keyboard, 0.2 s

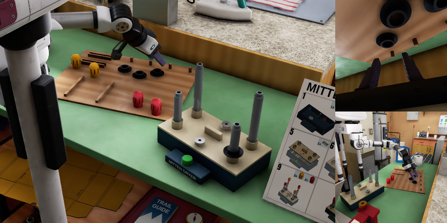R -21 704 1341, 46 79 41, -66 0 75, 44. Base. Camera 768, 1 56 83, 100 -2 0

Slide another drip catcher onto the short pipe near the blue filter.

> d1 f17 s1
